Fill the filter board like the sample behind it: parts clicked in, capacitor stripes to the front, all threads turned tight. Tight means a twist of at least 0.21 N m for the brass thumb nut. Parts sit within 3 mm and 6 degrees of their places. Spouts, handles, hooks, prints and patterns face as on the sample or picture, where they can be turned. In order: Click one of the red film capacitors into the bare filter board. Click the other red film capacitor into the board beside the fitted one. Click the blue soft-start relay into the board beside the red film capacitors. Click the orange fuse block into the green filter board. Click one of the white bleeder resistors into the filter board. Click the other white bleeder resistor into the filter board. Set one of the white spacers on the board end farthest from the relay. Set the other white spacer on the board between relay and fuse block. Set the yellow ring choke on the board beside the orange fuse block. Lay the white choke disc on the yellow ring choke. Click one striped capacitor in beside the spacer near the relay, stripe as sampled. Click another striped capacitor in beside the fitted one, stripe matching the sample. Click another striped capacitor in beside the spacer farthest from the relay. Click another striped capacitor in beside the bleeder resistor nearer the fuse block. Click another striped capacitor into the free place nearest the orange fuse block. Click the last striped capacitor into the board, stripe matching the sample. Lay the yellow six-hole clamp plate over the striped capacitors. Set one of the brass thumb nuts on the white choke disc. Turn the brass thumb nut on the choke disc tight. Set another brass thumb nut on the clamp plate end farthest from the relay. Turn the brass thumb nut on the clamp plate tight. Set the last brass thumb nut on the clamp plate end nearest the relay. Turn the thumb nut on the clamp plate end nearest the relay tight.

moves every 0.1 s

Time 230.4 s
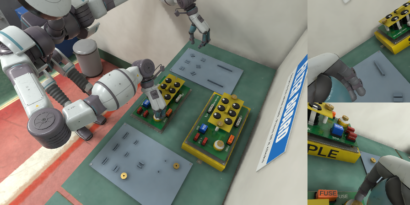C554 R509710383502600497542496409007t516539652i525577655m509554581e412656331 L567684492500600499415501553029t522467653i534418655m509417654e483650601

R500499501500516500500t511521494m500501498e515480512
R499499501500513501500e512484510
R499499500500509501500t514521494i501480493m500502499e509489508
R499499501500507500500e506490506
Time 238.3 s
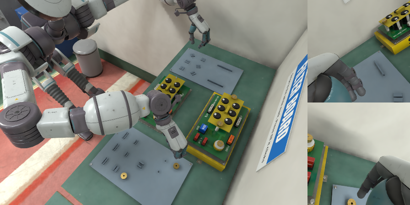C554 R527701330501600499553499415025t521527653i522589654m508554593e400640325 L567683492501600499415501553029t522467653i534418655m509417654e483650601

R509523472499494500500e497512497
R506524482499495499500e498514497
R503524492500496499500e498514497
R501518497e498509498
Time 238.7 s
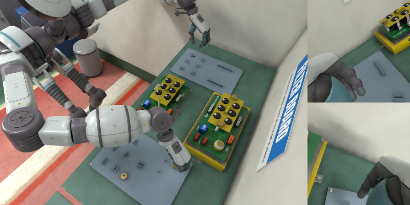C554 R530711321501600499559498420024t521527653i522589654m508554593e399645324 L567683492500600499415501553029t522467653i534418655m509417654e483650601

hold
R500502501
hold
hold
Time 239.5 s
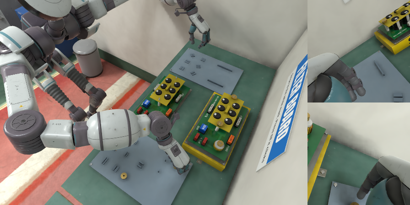C554 R530717321501600499560498420019t521531653i523586655m508554593e399648324 L567684492500600499415501553029t522467653i534418655m509417654e483650601

R500508500t500504500i500496500
R500505500t500504500i500496500
Rt500504500i501496500
Rt500504500i500496500
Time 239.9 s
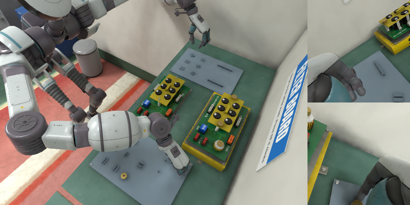C554 R530720321501600499560498420012t521536653i523582655m508554593e399650324 L567683492500600499415501553029t522467653i534418655m509417654e483650601

Rt500505500i500496500
Rt500503499i500498499
R500501500t501509497i501492497m500500497
Rt501515495i502486496m500499496
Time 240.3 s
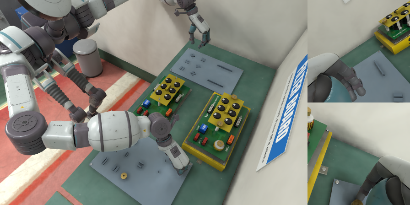C554 R530720321501600499560498420009t522538653i523580654m508554592e399650324 L567683492500600499415501553029t522467653i534418655m509417654e483650601

R500498500t501516495i502485496
R500485501m500500496e501490501
R500470503500501500500t501514496m500500496e501482502
R501458509m500500496e500478503
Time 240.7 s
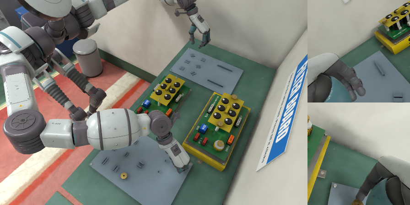C554 R530714321501600499560498420008t521539653i523580654m509554587e399646324 L567684492500600499415501553029t522467653i534418655m509417654e483650601

R501454516m500500496e502479504
R502457526e504478506
R503464535m500500496
R503473542
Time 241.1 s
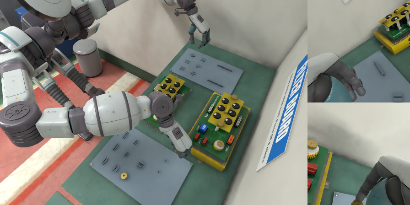C554 R530696332502600499560498420008t521539653i523580654m509554582e401637326 L567683492500600499415501553029t522467653i534418655m509417654e483650601

R503482547m500501497e513486511
R504490550e516487513
R504494551
R504498552
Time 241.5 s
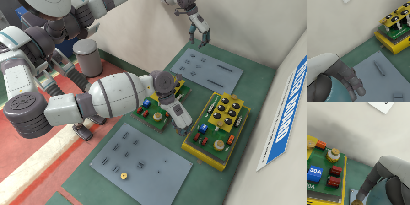C554 R531690353502600498560498420008t521539653i523580654m509555580e407632331 L567683492500600499415501553029t522467653i534418655m509417654e483650601

R504500552e521495516
R503501552e521495517
R503500552e522494519
R503500552e523496520
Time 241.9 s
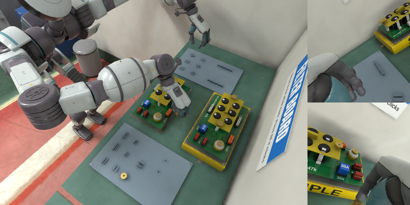C554 R532691376501600499560498420008t521539653i523580654m509555579e416630339 L567684492500600499415501553029t522467653i534418655m509417654e484650601

R504498552499500500500e524494523
R503501552e524495524
R504501552e523497524
R504499552e524499526
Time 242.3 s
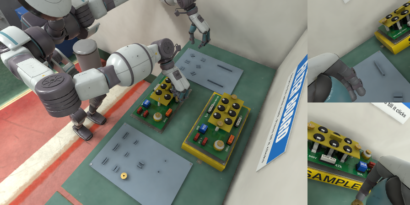C554 R533690398502600498560497420008t521539653i523580654m509555579e426628349 L567683492500600499415501553029t522467653i534418655m509417654e483650601

R503501552e524498528
R503500552e524498530
R504500551e523498531
R503504551500499501500e523499533
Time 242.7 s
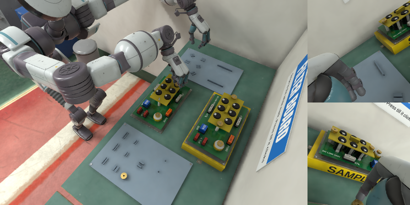C554 R534690421501600498559497420008t521539653i523580654m509555579e436628362 L567684492500600499415501553029t522467653i534418655m509417654e483650601

R503505550
R503508544
R502511536
R502514523e512516514
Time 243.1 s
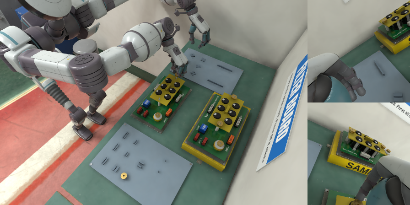C554 R535694440501600497560498420008t521539653i523580654m509555579e445630375 L567684492500600499415501553029t522467653i534418655m509417654e483650601

R501516512e508525504
R500512504
hold
R500500500500500499500
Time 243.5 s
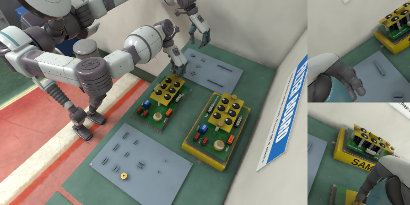C554 R535698443501600498560498420008t521539653i523580654m509555579e447636377 L567684492500600499415501553029t522467653i534418655m509417654e483650601

hold
hold
hold
R500502500
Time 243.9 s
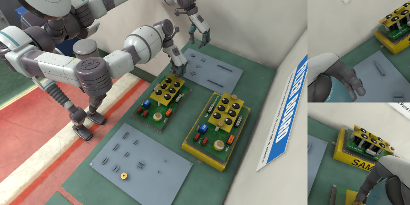C554 R536699443501600498560497420008t521539653i523580654m509555579e447636376 L567684492500600499415501553029t522467653i534418655m509417654e483650601

R499504501499500500500
R499505501
R500506500
R500506500
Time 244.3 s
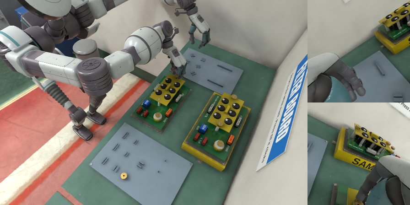C554 R535700444501600497560496420008t521539653i523580654m509555579e447637377 L567683492500600499415501553029t522467653i534418655m509417654e483650601

R500506500
R500506500
R500506500
R500505500
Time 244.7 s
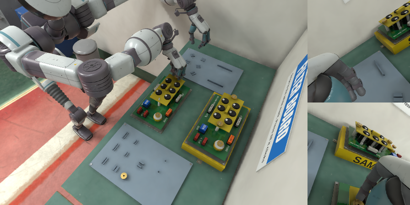C554 R535703443501600497560496420008t521539653i523580654m509555579e448639377 L567683492500600499415501553029t522467653i534418655m509417654e483650601

R500499500
hold
R500500500
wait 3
Ri502486496m500500501
Rt501502499i501498499m500500502
Rt500495500i501505500m500500503
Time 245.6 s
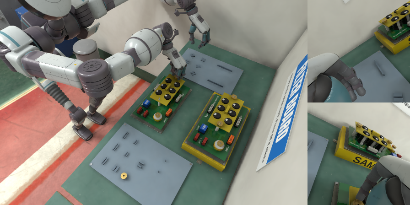C554 R535703443501600497560496420009t521539653i523580654m509555580e448639377 L567683492500600499415501553029t522467653i534418655m509417654e483650601

Rt496496500i504504500m500500503
Rt489500500i510500500m500500503
Rt484505500i514495500m500500503
Rt485509500i513492500
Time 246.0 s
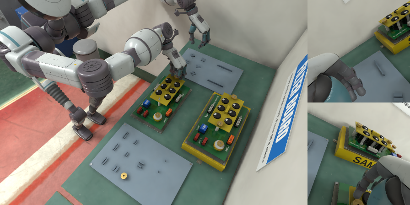C554 R535703444501600497560497420011t511537653i534582654m509555584e448639377 L567683492500600499415501553029t522467653i534418655m509417654e483650601

Rt493510500i507491500m500500502
Rt503512499i499489498
Rt511514498i494486496
Rt512513498i493487496m500500501
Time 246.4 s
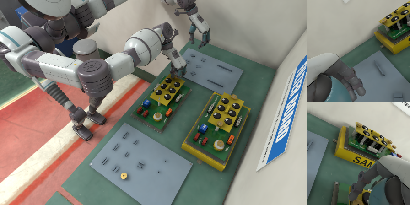C554 R535703443501600497560497420000t505547652i539572654m509555586e448639377 L567683492500600499415501553029t522467653i534418655m509417654e483650601

Rt513508499i494491497
Ri494491497m500500501
Rt514508498i494491496m500500501
Rt514509497i494491496
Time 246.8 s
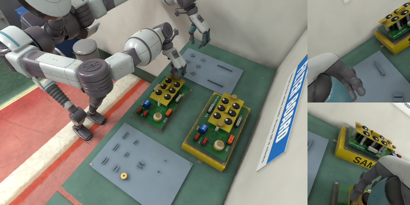C554 R535703443501600497560496420000t508545653i536574655m509555587e448639377 L567683492500600499415501553029t522467653i534418655m509417654e483650601

Rt515511496i494490495
Rt514512496i493489495
Rt513514495i494488495
Rt512515495
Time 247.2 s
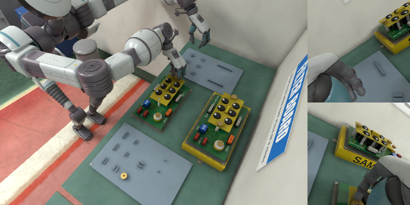C554 R535703443501600497560496420007t516540653i527579654m509555588e448639377 L567683492500600499415501553029t522467653i534418655m509417654e483650601

Rt510516495i498486496
Rt503498500i498502500
Rt501495500i499505500
Rt498496500i502504500m500500501
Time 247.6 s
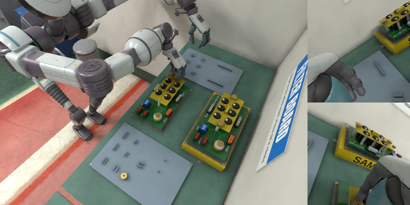C554 R535703443501600497560497420012t521537653i523583654m509555588e448639377 L567683492500600499415501553029t522467653i534418655m509417654e483650601

Rt493499500i508501500
Rt486504500i513496500
Rt485509500i515492500
Rt489510499i510491499
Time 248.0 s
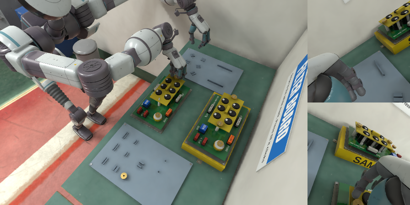C554 R535703443501600497560497420009t507539653i537580655m509555588e448639377 L567683492500600499415501553029t522467653i534418655m509417654e483650601

Rt499511499i502490499
Rt508513498i495487497
Rt512514498i493486496
Rt513509500i494490497
